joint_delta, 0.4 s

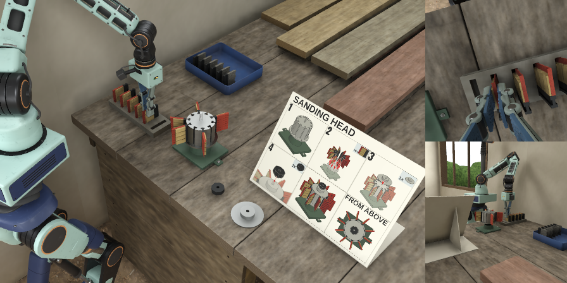R joints -31 53 -64 117 63 55 125, 433 -131 70, -1 1 -100, 25 97 1, 8. Torso joints 365. Base. Camera -578 -928 1105, 65 35 -68, 50 -87 3

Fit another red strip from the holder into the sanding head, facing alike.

R485493476501488516506492 B500500500
